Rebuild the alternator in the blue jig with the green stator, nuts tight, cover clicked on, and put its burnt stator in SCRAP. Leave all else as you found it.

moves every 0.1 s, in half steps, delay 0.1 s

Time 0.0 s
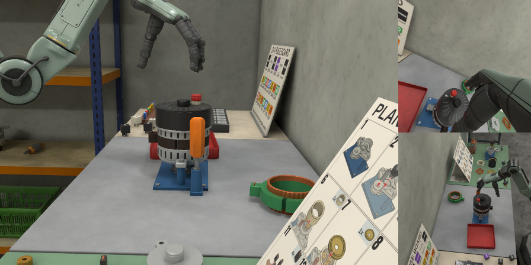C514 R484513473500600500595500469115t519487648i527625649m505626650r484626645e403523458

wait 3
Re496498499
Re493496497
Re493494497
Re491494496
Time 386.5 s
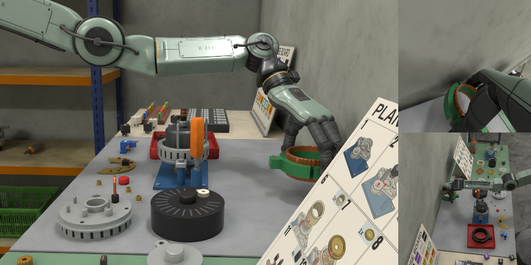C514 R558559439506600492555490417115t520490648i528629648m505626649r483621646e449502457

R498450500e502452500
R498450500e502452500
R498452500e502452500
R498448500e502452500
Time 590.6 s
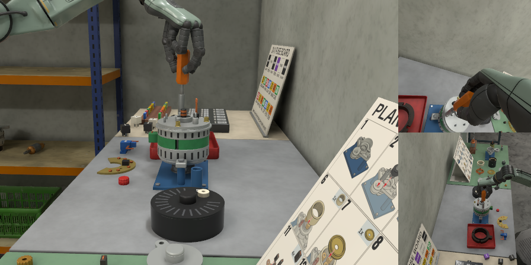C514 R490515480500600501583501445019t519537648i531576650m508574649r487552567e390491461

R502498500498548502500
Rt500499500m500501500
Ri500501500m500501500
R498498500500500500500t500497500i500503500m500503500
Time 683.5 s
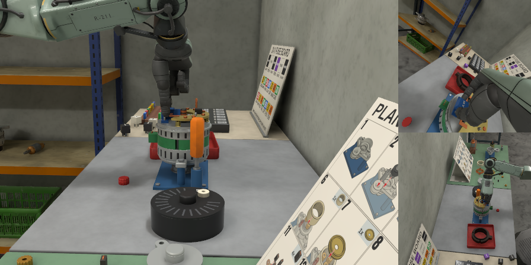C514 R482538467501600499504501600011t521535648i521575650m508554576r487552568e400488443

Rt500496500i499504500
Rt500495500i499506500m500501504r500498505
Rt499496500m500500506r500499506
Rt499499500m500499509r500499506
Rm499499505r500499506
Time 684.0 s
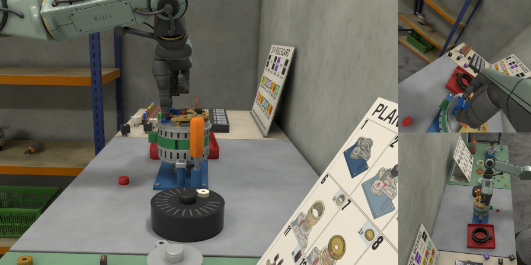C514 R483538467501600499504501600018t520530648i520581650m509554581r487551573e400488443

Rr500498505
Rm500500503r500498504
hold
hold
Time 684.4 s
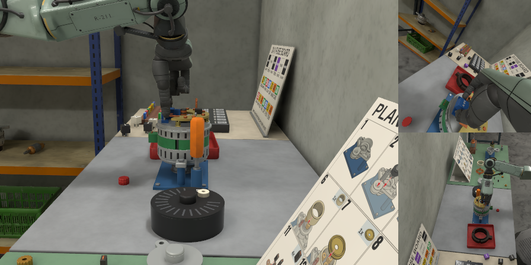C514 R483538467501600499504501600018t520530648i520581650m508553586r487548579e400488443

R500490500m500500502r500500501
R500480500
R500474500500504500500m500500502
R500472500500510500500t500498500i500502500
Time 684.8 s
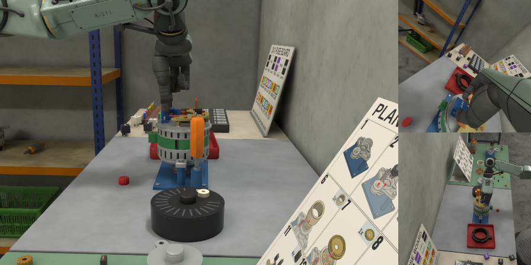C514 R483535467501600499504501600018t520531648i520582650m508552589r487548580e401488443

R502476490500518500500
R504484478500526500500
R507492465502532500500i499501500
R507498454502536500500
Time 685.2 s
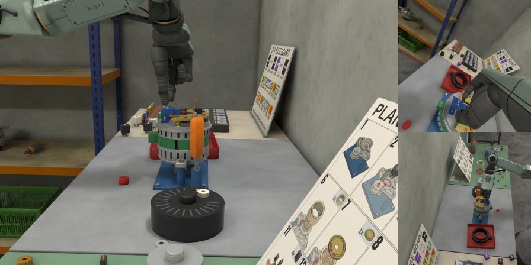C514 R483531464501600499520501598020t520529648i520583650m508553590r487548580e398489443

R509500451500538500500
R509502453500538500500
R509500453500538500500
R509500453498538500500
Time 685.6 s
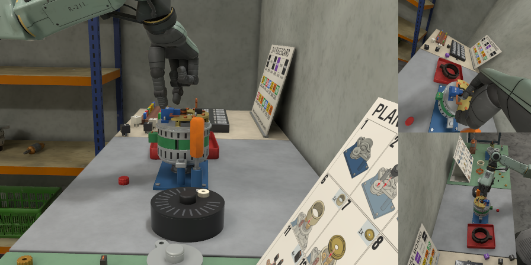C514 R485531454500600500548500588020t520529648i520584650m508553590r487548580e393491440

R509500455498536498500
R509500455500536498500
R509500455500538500500
R509500453500538500500
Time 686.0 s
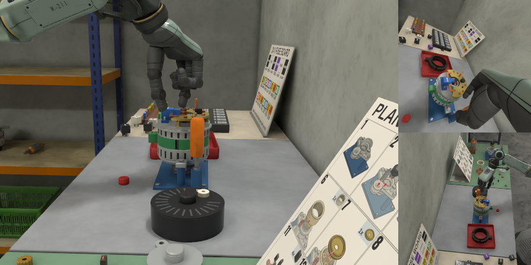C514 R487531443501600500571500571020t520529648i520584650m508553590r487548580e388493439

R509500453500536500500
R509502453498538500500
R509506455498538500500
R508508457500538500500
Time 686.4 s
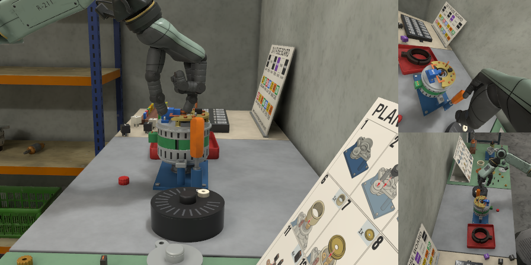C514 R489531433500600499588500547020t520529648i520584650m508553590r487548580e385493438

R508512459500538500500
R508516459498538500500
R508520461498536500500
R507524463498536498500
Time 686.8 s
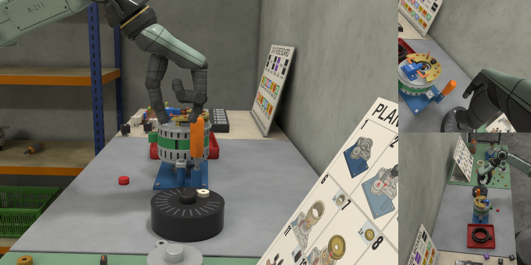C514 R491534423500600500598500520020t520529648i520584650m508553590r487548580e383494438

R507528465498538498500
R506532469500538500500
R506534471500538500500
R506536469498538500500
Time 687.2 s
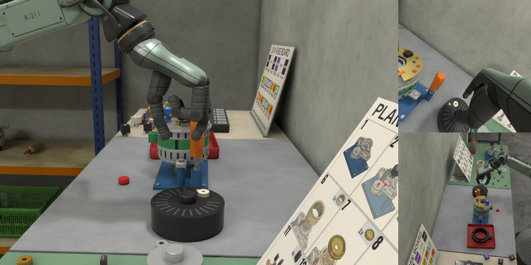C514 R493540416500600500600500491020t520529648i520584650m508553590r487548580e381495438

R506536471498538500500
R506536471500536500500
R506536471500536500500
R505534473498534500500
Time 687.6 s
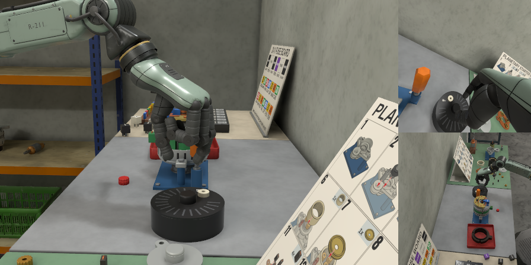C514 R494549409500600501593500463021t520529648i520584650m508553590r487548580e381495439

R504526480498524500500
R502516488498516500500
hold
R500502498500502500500
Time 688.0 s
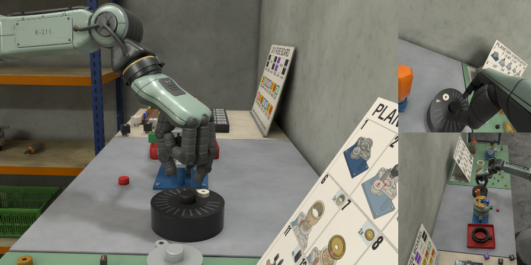C514 R495553405500600500586500448021t520529648i520584650m508553590r487548580e383494439

R500500500
hold
hold
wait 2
R502512502
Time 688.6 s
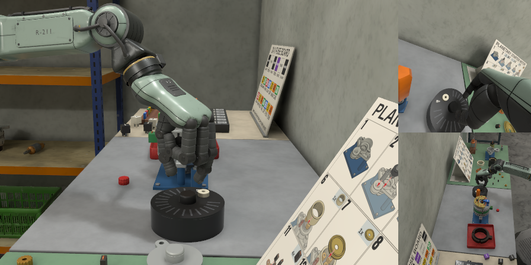C514 R495553405500600500585500448021t520529648i520584650m508553590r487548580e383494439

R505522505500502500500
R507528505
R507528505
R504524503
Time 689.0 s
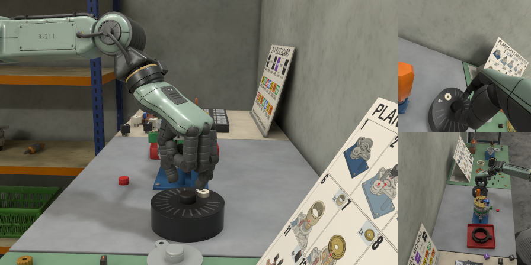C514 R496558405500600500585500447021t520529648i520584650m508553590r487548580e384494439

R500520502
R498518500
R500514500
R500508500
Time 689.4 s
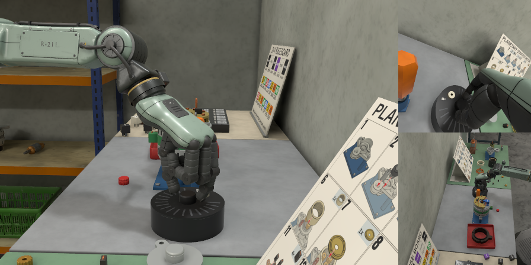C514 R496563406500600500585500447021t520529648i520584650m508553590r487548580e385494439

hold
hold
Rt500503500i500497500
Rt500504500i501496500
Rt500504500i501495500
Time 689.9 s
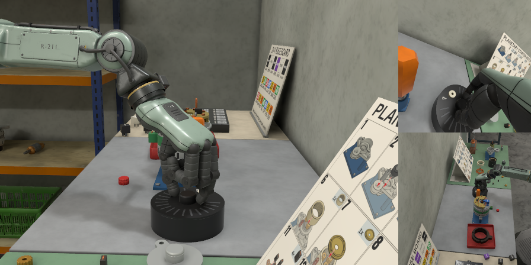C514 R496564406500600500585500447020t520529648i520583650m508553590r487548580e385493439

Rt500503500i501496500
Rt500498500i500496500
Rt500502500i500498500
Rt500508498i500493498m500500497r500500497
Rt501514497i501489497m500499496r500500496
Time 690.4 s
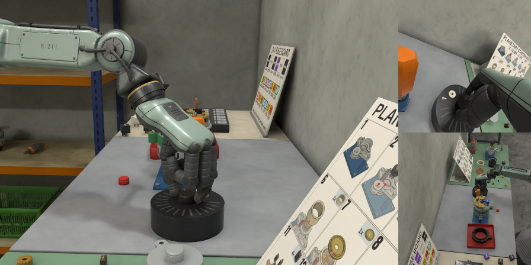C514 R496564406500600500585500447015t520531649i521578650m508553590r487548580e385493439

Rt501514497i502488497
Rt501514497i502487497m500500496r500500496
Rm500500496
Ri502487496m500500496r500500497
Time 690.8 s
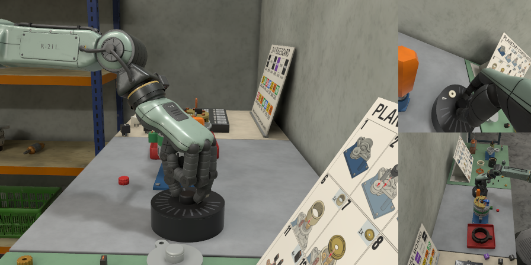C514 R496564406500600500585500447012t520534648i521578650m508552584r487548574e385493439

Rm500500496r500501497
R500494500
R500480502m500500496r500501497
R501458506
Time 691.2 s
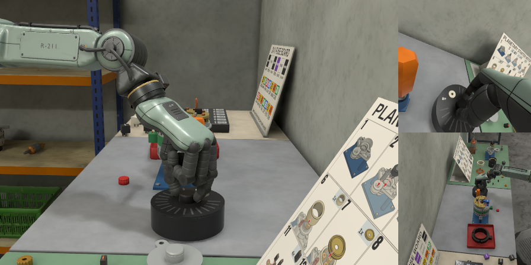C514 R496563406500600500585500447013t519533648i521577650m509552580r487549571e385494439

R500434512m500501497r500501497
R499414516
R499404516
R499400516m500501499r500501499
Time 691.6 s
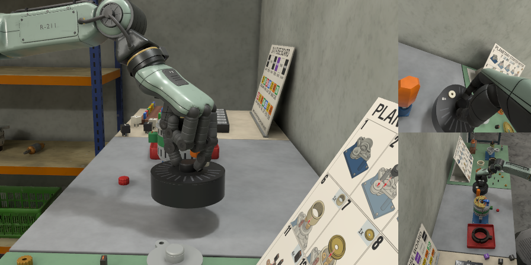C514 R496547409500600500585500447013t519533648i521577650m509553576r487550568e384494440

R501400518
R500400522
R499402526
R498412542
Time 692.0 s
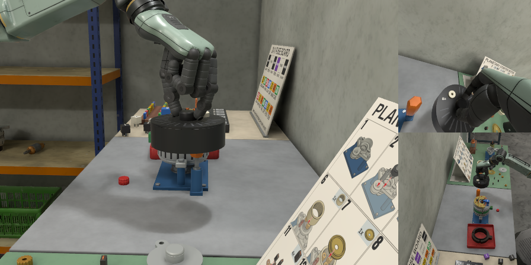C514 R495526413501600500585499447013t519533648i521577650m509554575r487551567e386494440

R496432564
R495456580
R494478595
R495494601
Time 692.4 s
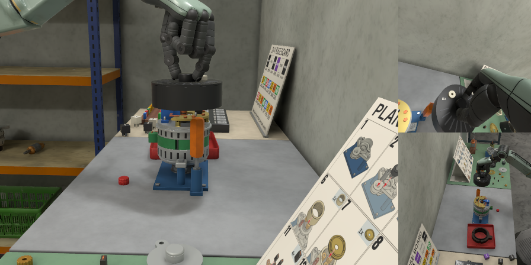C514 R494513428500600500585500447013t519533648i521577650m509554575r487551567e389493444

R495500601
R493504600500498500500
R493508599
R493510588
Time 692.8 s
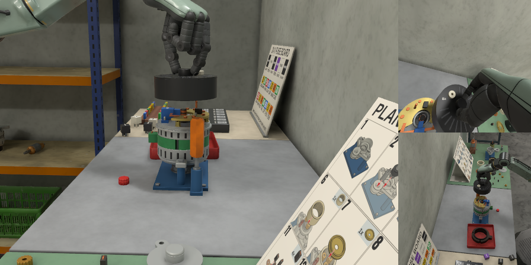C514 R493513450501600499585499448013t519533648i521577650m509554575r487551567e388493450

R496508575
R497506557
R497504536t503514497
R499502518
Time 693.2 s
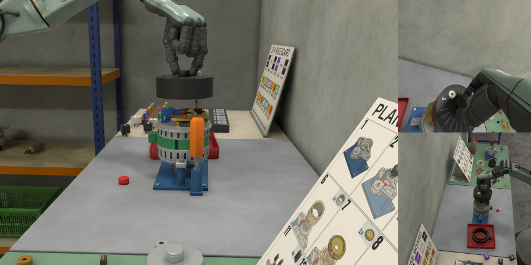C514 R492515465500600499585499448013t519533648i521577650m509554575r487551567e388493456

hold
hold
hold
hold
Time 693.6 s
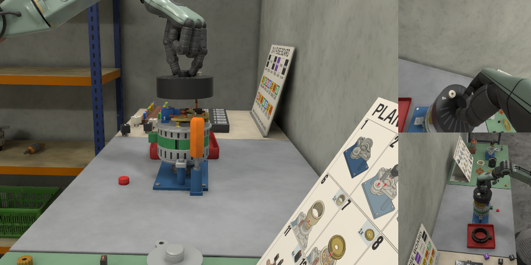C514 R492515467500600500585500448013t520533649i521577650m509554575r487551567e388492456

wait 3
R498512500502500502500
R498526500504500503500
R500534498504500503500
R500536498504498501500
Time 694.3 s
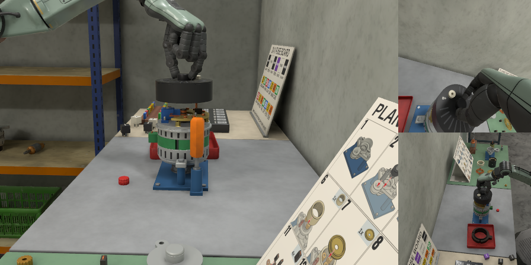C514 R492518467499600501585501448013t520533649i521577650m509554575r487551567e388493456

R498532500
R498526500500500500500
R500524500
R500524500
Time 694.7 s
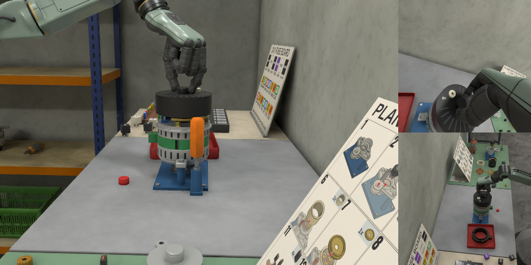C514 R492525466498600503586503449013t520533649i521577650m509554575r487551567e386493455

R500522500
R500518500
R500514500
R500510500
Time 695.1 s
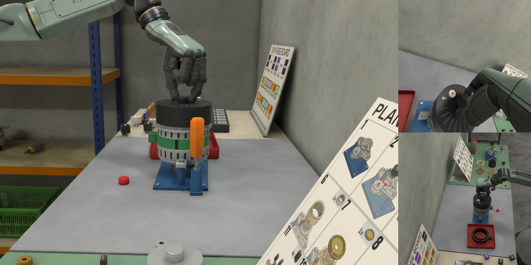C514 R492531466498600502586503449013t520533649i521577650m509554575r487551567e384494455

R500506500
Rt501514496
hold
hold
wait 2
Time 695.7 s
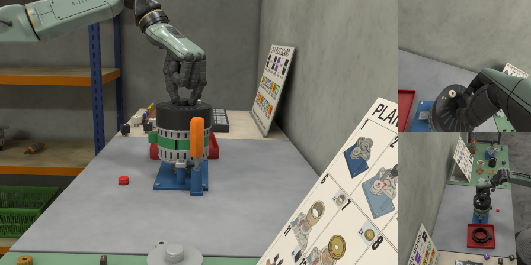C514 R492532466498600502586503449013t520533648i521577650m509554575r487551567e384494455

hold
R500506500t502521494i503481494m500500501r500500501
R500512500t502525492i504477492
R498516500
R498518500t502525492
R500518500i503476492m500500499
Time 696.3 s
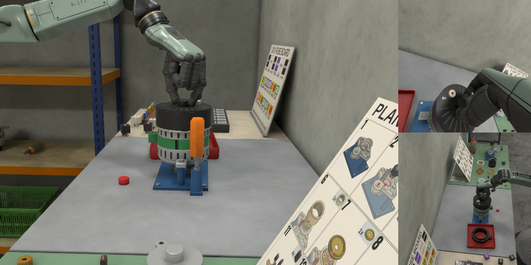C514 R492532466499600502586502448013t520534648i521577649m509554576r487551568e384494454

hold
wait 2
R498512500
R498504500
R500500500
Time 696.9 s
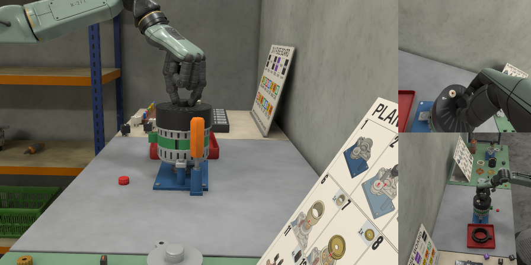C514 R492532466499600503586502449013t520534648i521577649m509554575r487551568e384494454

R500494500
hold
hold
Rt501519495i503482494
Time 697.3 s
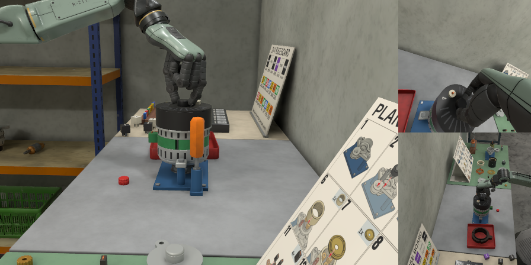C514 R492532466498600502586503449013t520534648i521577650m509554575r487551568e384494454

Rt500506499i501494499
Rt500499500i500501500
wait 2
Rt500500499i500500499
Rt500497500i499502500
Rt500496500i499503500
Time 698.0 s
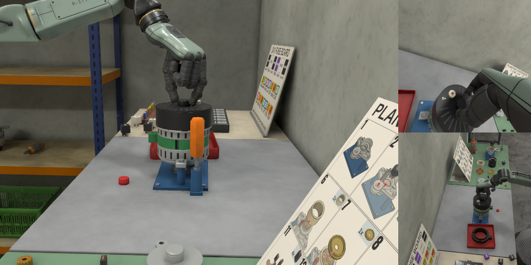C514 R492532466498600502586503449016t520532648i520580650m509554575r487551568e384494455

Rt500497500m500500501r500499501
Rt500499500i500502500m500499506r500498506
Rm500497509r500499506
Ri500501500m499498509r500499507
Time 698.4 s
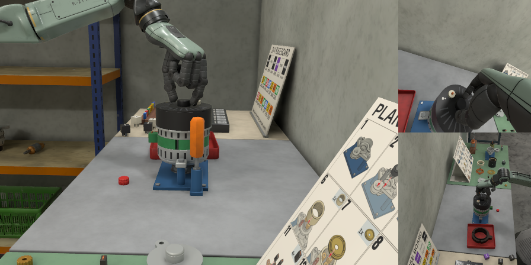C514 R492532466498600503586503449021t520528648i520583650m509553579r487550572e384494455

Rm499500507r500499506
hold
Rr500500503
R500498500m500501502r500500501
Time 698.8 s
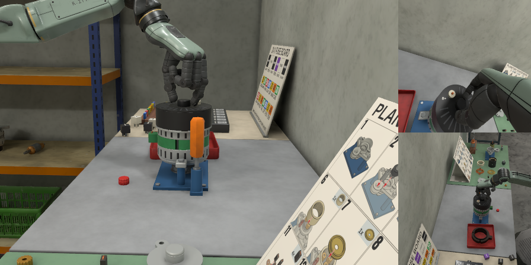C514 R492532466498600503586503449021t520528648i520584650m508552588r487549579e384494455

R500490500
R498480498
R493476497m500500501
R481478490500496500500t500501500i500499500
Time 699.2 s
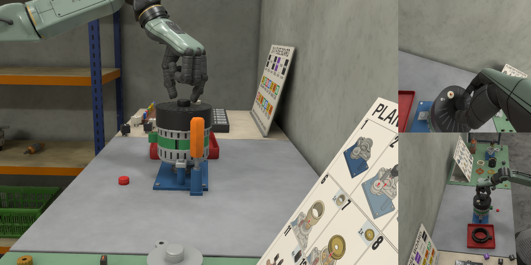C514 R492529466498600503586503449021t520528648i520584650m508553589r487549579e384494455

R456480477500490500500t500503500i500497500
R430482464500484500500t500510498i501489498m500500498r500500498
R413488457500480500500t500501500i500498500m500500501r500500501
R407500454498478500500i500502501m500500501r500500501
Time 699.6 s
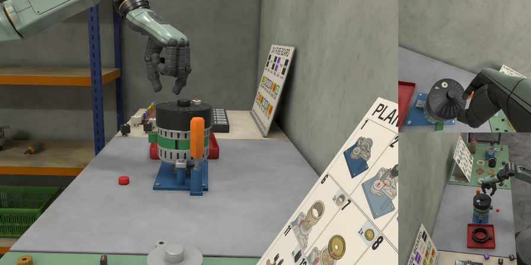C514 R480524461499600502590502457011t520534648i521577649m508552588r487549578e376496451

R418526462498476500500i499505501
R435552469500476500500
R459580480500476500500
R478600490498478500500
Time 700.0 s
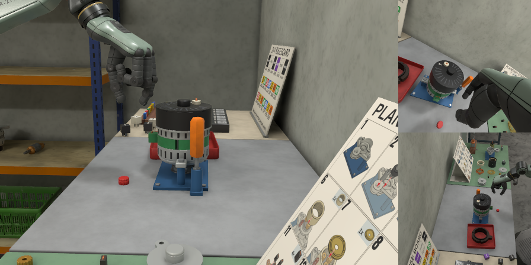C514 R464532452499600501596501474017t520531648i520582650m508552590r487549580e354498446

R485610493498478500500
R487608493500478498500
R489594494500482498500
R491578496498484498500
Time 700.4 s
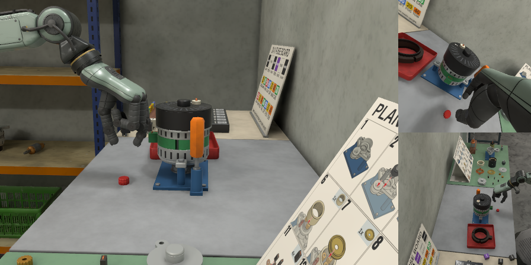C514 R460555451499600501600501490017t520531648i520582650m508552590r487549580e345498446

R494554499498488498500
R496532497500494498500
R498514500
hold
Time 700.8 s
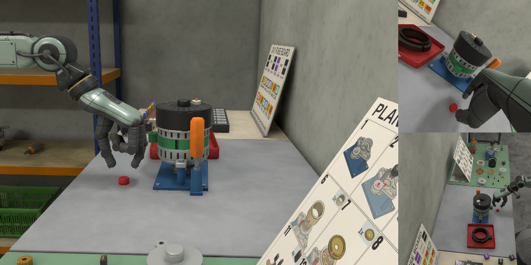C514 R459565450500600500600500498017t520531648i520582650m508552590r487549580e344498447

R500500500
hold
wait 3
R499510504
R501520506
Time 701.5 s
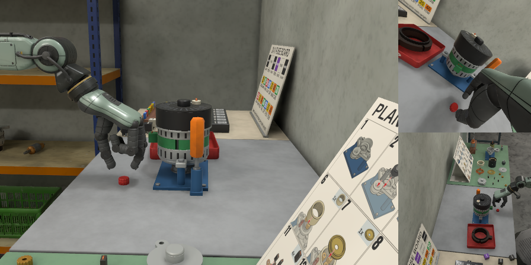C514 R459566450500600500600500498017t520531648i520582650m508552590r487549580e343498447

R500526508
R498526508
R499522504
R500516500
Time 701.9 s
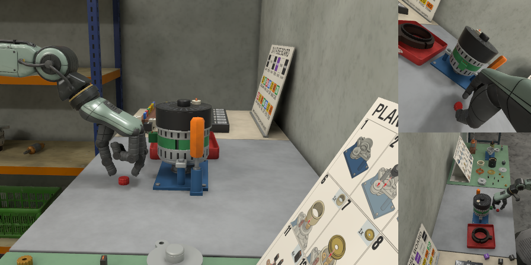C514 R459571452500600500600500498017t520531648i520582650m508552590r487549580e344498446

R500514500
R500512500
R500506500
hold
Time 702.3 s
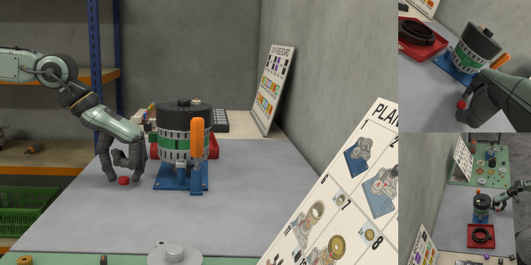C514 R459574452500600500600500498017t520531648i520582650m508552590r487549580e345498446

hold
Rt500503500i501496500
R500500500t500505500i501495500
Ri501495500
Rt500504500i500495500
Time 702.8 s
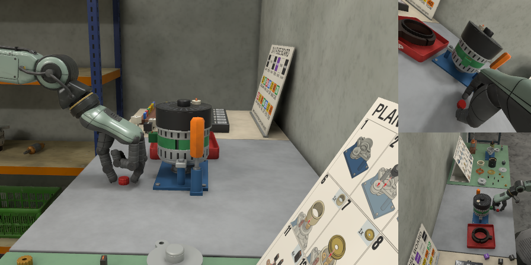C514 R459574452500600500600500498013t520533648i521579650m508552590r487549580e345498446

Rt500503500i500496500
Rt500499500i500499500
Rt500503499i500496499m500500499r500500499
Rt501507498i501492497m500500496r500500496
